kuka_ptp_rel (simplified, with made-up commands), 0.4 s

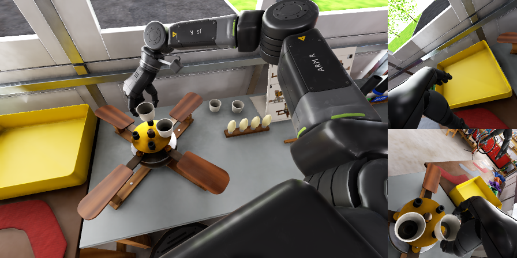R joints 101 31 -110 79 -44 60 113, 491 -78 228, -1 0 -100, -16 99 0, 34, tips 15 12 124, 16 78 125, 6 45 63, -10 43 56, -22 42 51. L joints 117 77 -104 116 77 -70 42, 447 352 324, 0 0 -100, -100 0 0, 96, tips 15 12 123, 21 -106 124, 4 -106 125, -13 -107 122, -28 -104 102. Torso joints 356. Base. Head -28 52. Camera 62 -32 640, 54 -29 -79, -47 -88 1

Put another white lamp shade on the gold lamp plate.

R: PTP_REL {A1 -0.44, A2 -0.10, A3 -0.16, A4 0.10, A5 -0.22, A6 -0.51, A7 -0.09}
R: GRIP(18.7)
R: SET_thumb({thumb_x 0.2, thumb_y 2.9, thumb_z 0.6})
R: SET_index({index_x -0.3, index_y -2.1, index_z -0.1})
L: PTP_REL {A1 -0.02, A2 0.10, A3 -0.02, A4 -0.06, A5 0.04, A6 0.08, A7 -0.15}
